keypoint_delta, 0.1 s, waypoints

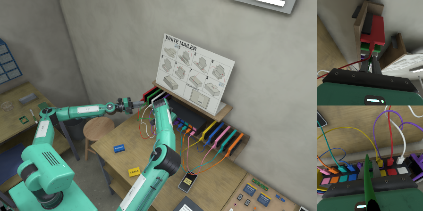R 72 983 900, 31 89 33, -73 0 68, 15. L -114 985 1052, 98 0 21, 0 -100 -1, 11. Base. Camera 1256, -1 69 72, 100 1 0

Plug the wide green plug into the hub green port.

R503503504491498514513498494 L504502510500511500500489500 B500500500
